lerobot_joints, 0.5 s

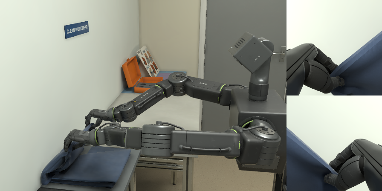R joints 99 27 -114 79 12 -47 103, 752 -125 162, 65 0 -76, 76 0 65, 3, tips 13 25 104, 18 41 105, 3 41 107, -11 40 103, -24 72 93. L joints 100 21 -116 77 15 -50 104, 750 83 162, 64 0 -77, -77 0 -64, 2, tips 14 -28 104, 18 -44 106, 3 -42 107, -11 -40 103, -23 -40 92. Torso joints 648. Base. Camera 259 1058 706, 18 -93 -31, -98 -19 -2
{"right_j1.pos": 98.7, "right_j2.pos": 27.3, "right_j3.pos": -113.9, "right_j4.pos": 79.3, "right_j5.pos": 11.9, "right_j6.pos": -47.0, "right_j7.pos": 103.1, "right_grip.pos": 4, "right_thumb_x.pos": 12.8, "right_thumb_y.pos": 25.4, "right_thumb_z.pos": 104.0, "right_index_x.pos": 18.1, "right_index_y.pos": 41.5, "right_index_z.pos": 105.3, "right_middle_x.pos": 3.3, "right_middle_y.pos": 40.9, "right_middle_z.pos": 106.7, "right_ring_x.pos": -11.0, "right_ring_y.pos": 40.1, "right_ring_z.pos": 102.9, "right_little_x.pos": -24.0, "right_little_y.pos": 72.0, "right_little_z.pos": 92.7, "left_j1.pos": 99.7, "left_j2.pos": 21.0, "left_j3.pos": -115.5, "left_j4.pos": 77.1, "left_j5.pos": 15.2, "left_j6.pos": -50.0, "left_j7.pos": 104.3, "left_grip.pos": 3, "left_thumb_x.pos": 13.6, "left_thumb_y.pos": -27.7, "left_thumb_z.pos": 104.5, "left_index_x.pos": 18.1, "left_index_y.pos": -43.7, "left_index_z.pos": 106.0, "left_middle_x.pos": 2.8, "left_middle_y.pos": -41.8, "left_middle_z.pos": 106.5, "left_ring_x.pos": -11.3, "left_ring_y.pos": -39.9, "left_ring_z.pos": 102.7, "left_little_x.pos": -22.8, "left_little_y.pos": -40.2, "left_little_z.pos": 91.8, "t1.pos": 647.8, "forward.pos": 0.0, "left.pos": 0.0, "turn_left.pos": 0.0}

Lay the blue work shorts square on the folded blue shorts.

{"right_j1.pos": 94.6, "right_j2.pos": 31.8, "right_j3.pos": -113.7, "right_j4.pos": 90.1, "right_j5.pos": 1.7, "right_j6.pos": -55.4, "right_j7.pos": 109.1, "right_grip.pos": 1, "right_thumb_x.pos": 17.4, "right_thumb_y.pos": 61.6, "right_thumb_z.pos": 85.2, "right_index_x.pos": 14.5, "right_index_y.pos": 18.9, "right_index_z.pos": 92.4, "right_middle_x.pos": 4.7, "right_middle_y.pos": 27.3, "right_middle_z.pos": 98.3, "right_ring_x.pos": -10.6, "right_ring_y.pos": 38.8, "right_ring_z.pos": 102.1, "right_little_x.pos": -23.5, "right_little_y.pos": 73.0, "right_little_z.pos": 91.7, "left_j1.pos": 97.0, "left_j2.pos": 24.5, "left_j3.pos": -117.3, "left_j4.pos": 87.9, "left_j5.pos": 5.8, "left_j6.pos": -58.6, "left_j7.pos": 111.7, "left_grip.pos": 0, "left_thumb_x.pos": 18.3, "left_thumb_y.pos": -66.0, "left_thumb_z.pos": 82.6, "left_index_x.pos": 15.2, "left_index_y.pos": -20.4, "left_index_z.pos": 93.9, "left_middle_x.pos": 4.8, "left_middle_y.pos": -27.7, "left_middle_z.pos": 98.3, "left_ring_x.pos": -10.6, "left_ring_y.pos": -38.7, "left_ring_z.pos": 102.6, "left_little_x.pos": -22.7, "left_little_y.pos": -40.2, "left_little_z.pos": 91.8, "t1.pos": 646.7, "forward.pos": -0.1, "left.pos": -0.2, "turn_left.pos": 0.0}
